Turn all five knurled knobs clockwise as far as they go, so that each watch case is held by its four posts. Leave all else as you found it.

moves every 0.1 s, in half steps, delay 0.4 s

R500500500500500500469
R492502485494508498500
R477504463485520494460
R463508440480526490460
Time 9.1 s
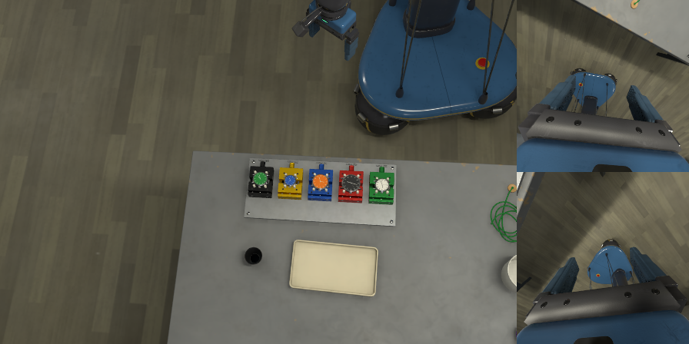C570 R509809438500600496425503566094e552776503 L618794404499600499401499486094e645760475

R451510424478528490460
R443512415478530490460
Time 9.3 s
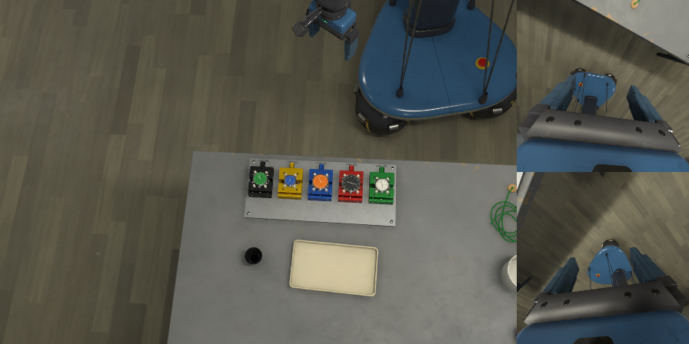C570 R509809438500600496425503566094e552776503 L618794404499600499401499486094e645760475

R441514413478530490460
R443516414477530492460
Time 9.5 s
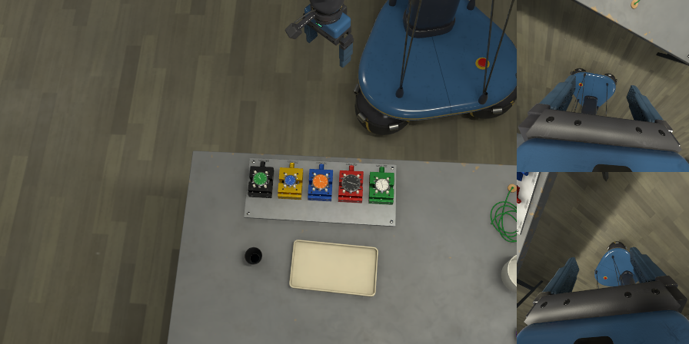C570 R506810433503599489432510572091e550775501 L618794404499600499401499486094e645760475

R443516414475530491460
R443518415475528491500
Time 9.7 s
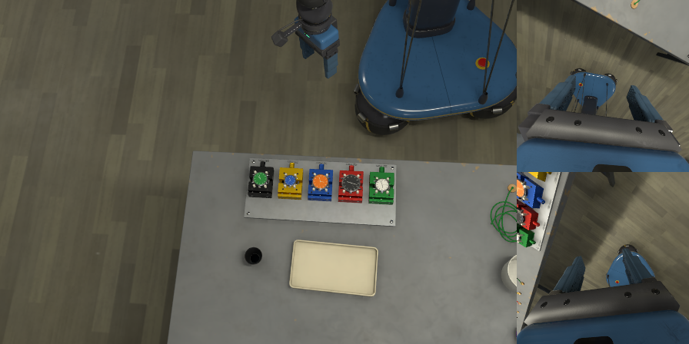C570 R500811424505598481440518578062e547775497 L618794404499600499401499486094e645760475

R443522415477528492500
R443528415477530492500
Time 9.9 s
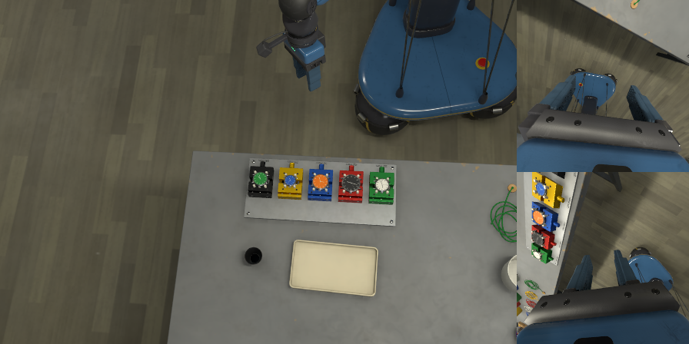C570 R492813412506595470453529583026e539772490 L618794403499600499401499486094e645760475

R444532418477530492500
R448534427477530492500
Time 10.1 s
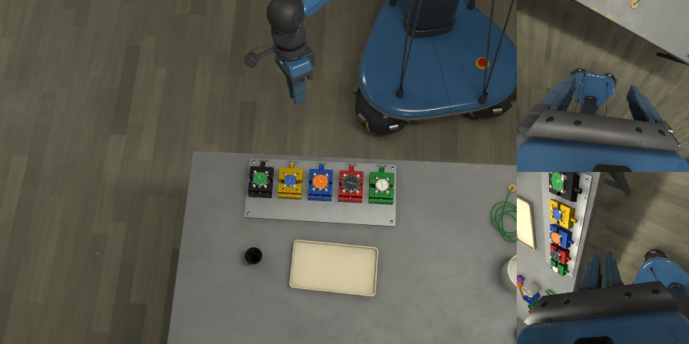C570 R487815405506593463461536585005e537771487 L618794404499600499401499486094e645760475

R455536438477530492500
R466534451477530492500
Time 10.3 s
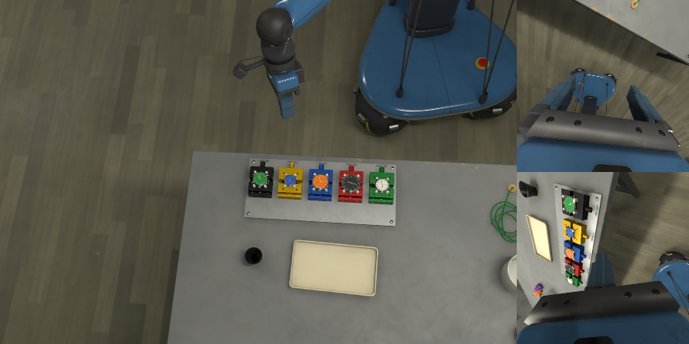C570 R480819393505588453474546585000e530767480 L618794404499600499401499486094e645760475

R474528466477530492500
R484518481483522495500
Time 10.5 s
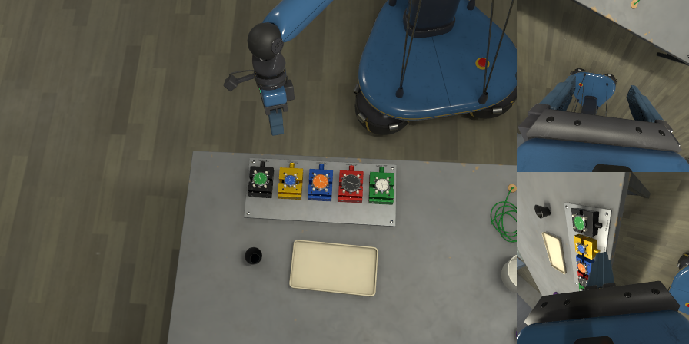C570 R475822387503585448483552584000e528766478 L618794404499600499401499486094e645760475

R495508495492510498500
hold
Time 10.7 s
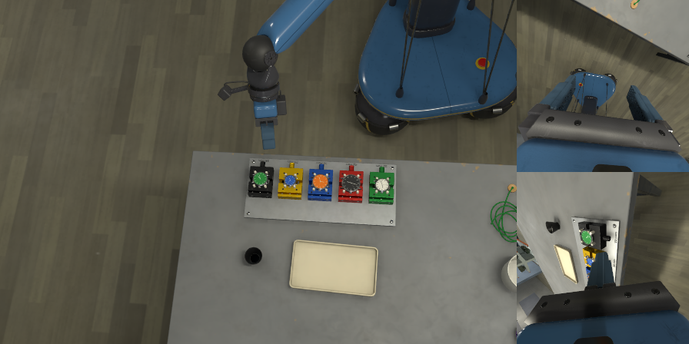C570 R470826380500581441494559580000e524763474 L618794403499600499401499486094e645760475

hold
hold
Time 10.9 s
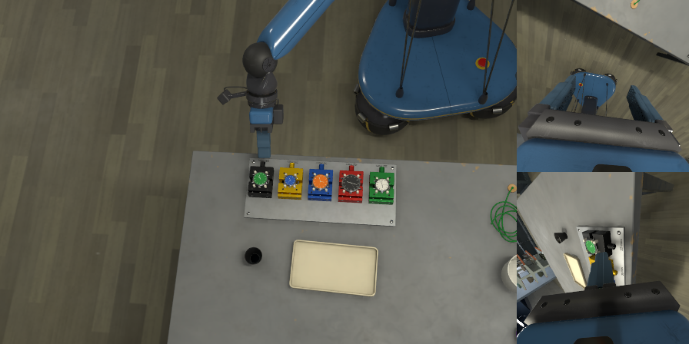C570 R468829377496576435504565576000e522761472 L618794404499600499401499486094e645760475

R501502498
R507514491
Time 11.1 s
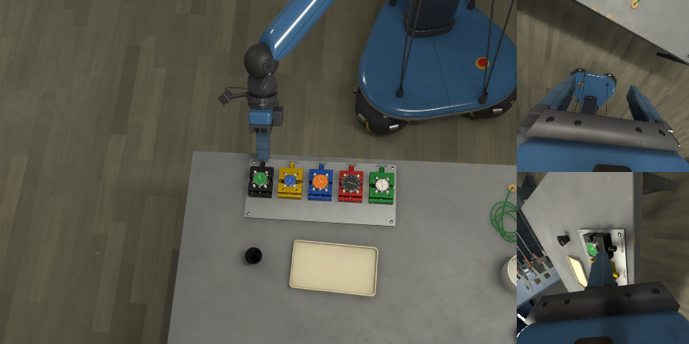C570 R468829377495575434506567574000e522761472 L618794404499600499401499486094e645760475

R512528487
R513530489
R509524496
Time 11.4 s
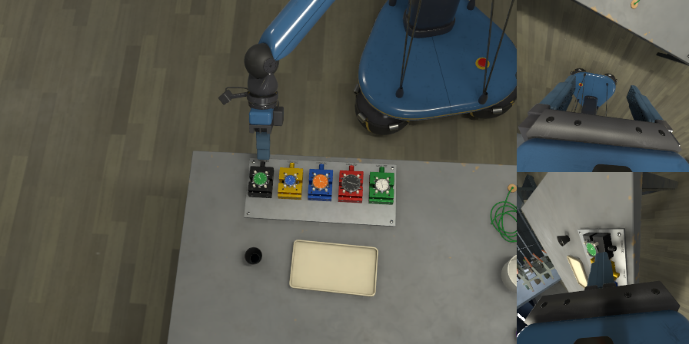C570 R468829377495575434506567574000e522761472 L618794404499600499401499486094e645760475

R491514502
R470508504
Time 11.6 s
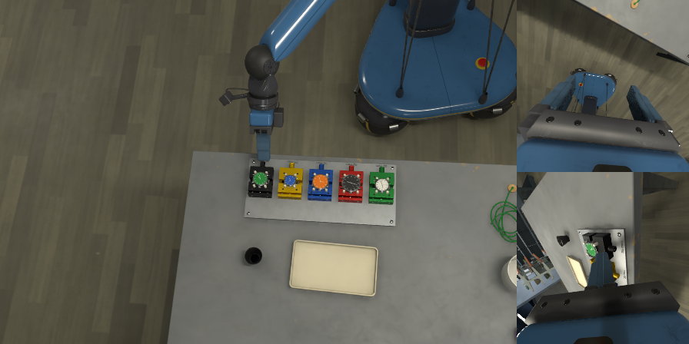C570 R469831375495575434506567574000e522760470 L618794404499600499401499486094e645760475

R455506504500502500500
R455504504
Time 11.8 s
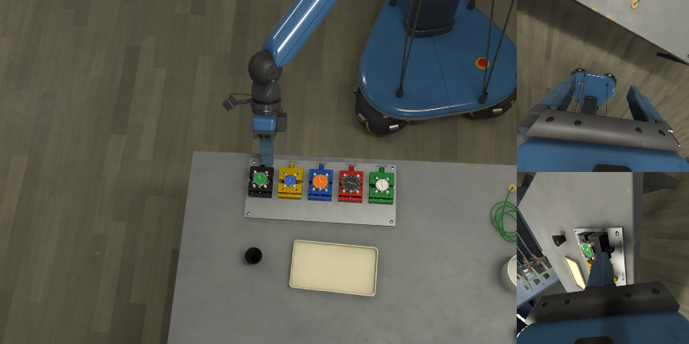C570 R470834374495575434506567574000e521759469 L618794404499600499401499486094e645760475

R475494501
R500486500
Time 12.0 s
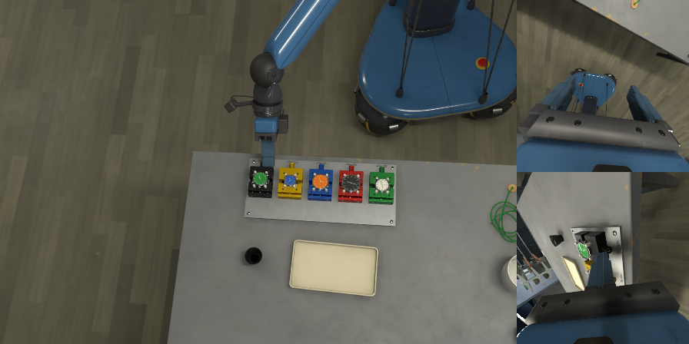C570 R470835374495574433506567574000e520758468 L618794404499600499401499486094e645760475

R530488498
R548492499
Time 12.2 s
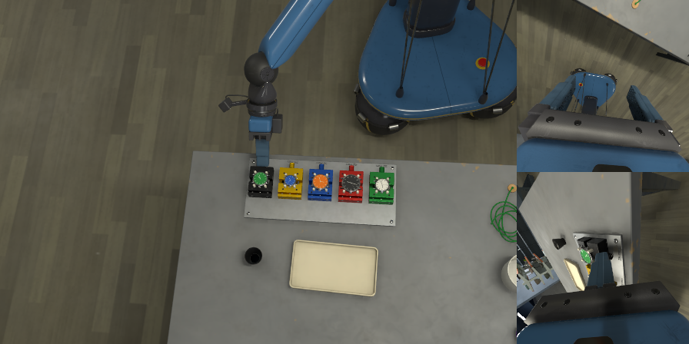C570 R466835375494574433506567574000e516755466 L619794404499600499401499486094e645760475

R542506499
R521516500
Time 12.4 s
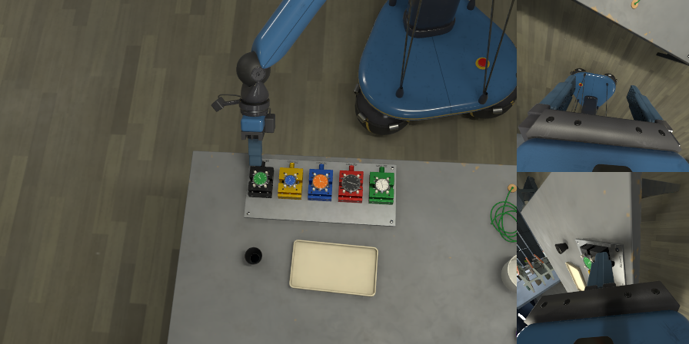C570 R462834375494574433507567574000e516755467 L618794403499600499401499486094e645760475

R490516499
R466510501
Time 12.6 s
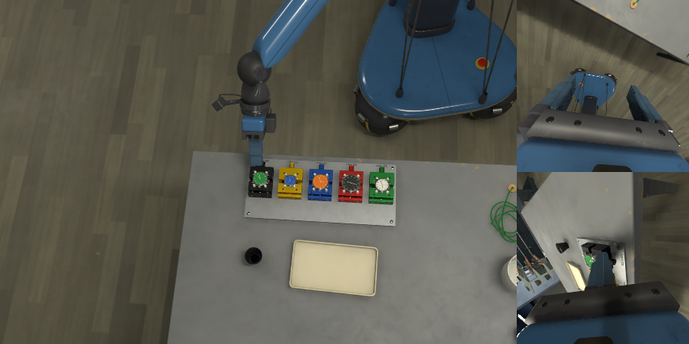C570 R464834375494574433507567574000e518757468 L617794403499600499401499486094e645760475

R449500503
R441498502
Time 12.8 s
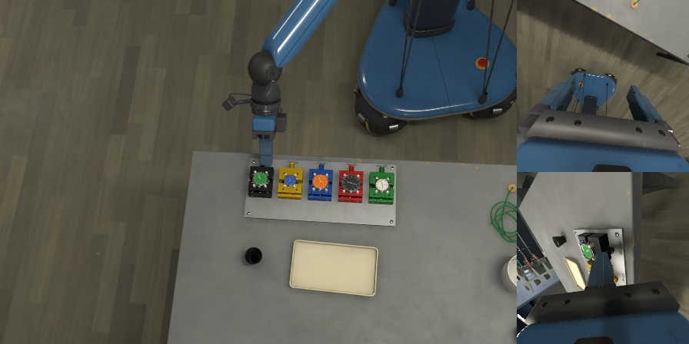C570 R470834375494574434507567574000e521759469 L618794404499600499401499486094e645760475

R469498500
R499488498
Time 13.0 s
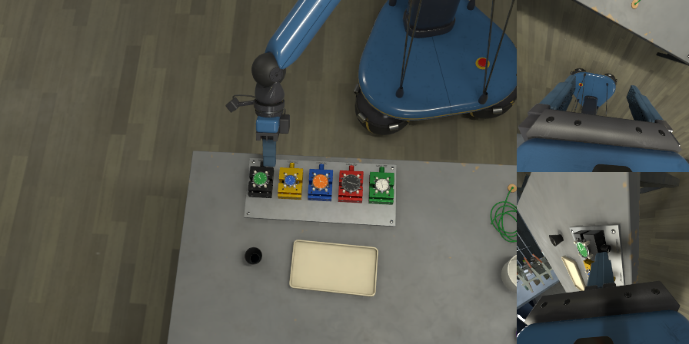C570 R470836375495575434507567574000e521758468 L618794404499600499401499486094e645760475

R530486496
R549490497
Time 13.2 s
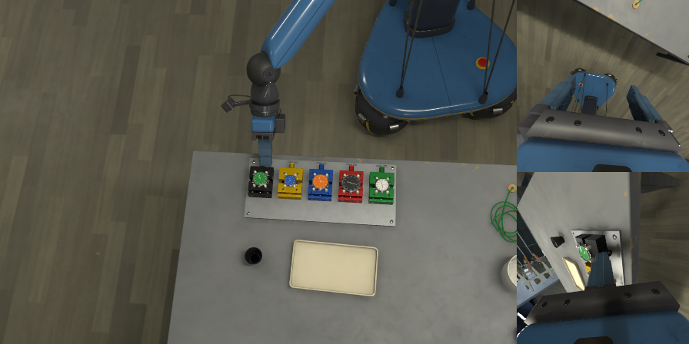C570 R467835375494574433506567574000e517755466 L619794404499600499401499486094e645760475

R539504501
R514516502
